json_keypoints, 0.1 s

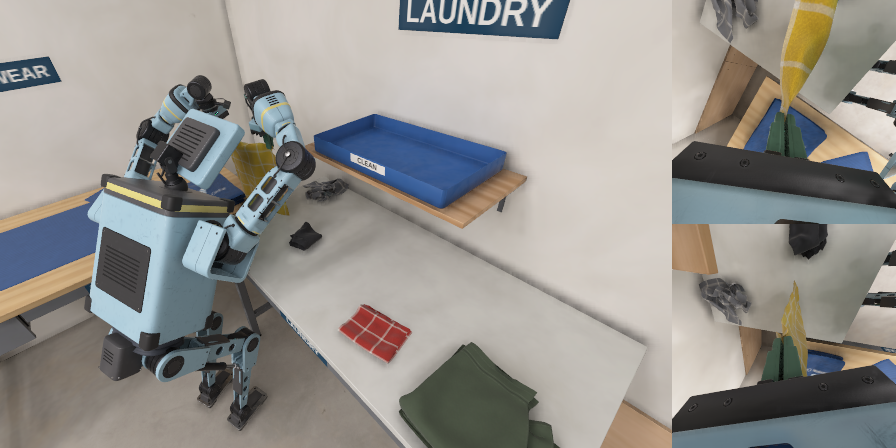R 487 -120 378, 18 12 -98, -98 0 -18, 2. L 489 123 371, 17 -10 -98, -99 -1 -17, 2. Base. Camera -397 -951 860, 68 43 -59, 50 -87 -6
{"right": {"points": [466.3, -133.5, 495.2, 498.5, -119.7, 379.8, 476.4, -119.6, 375.9]}, "left": {"points": [468.2, 135.0, 488.1, 477.8, 122.9, 368.6, 499.9, 123.2, 372.5]}, "base": [0.0, 0.0, 0.000]}

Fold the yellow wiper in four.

{"right": {"points": [466.3, -133.6, 495.2, 498.0, -119.7, 379.8, 477.0, -119.6, 376.0]}, "left": {"points": [468.2, 135.0, 488.1, 478.6, 123.0, 368.7, 499.1, 123.2, 372.2]}, "base": [0.1, -0.1, 0.000]}
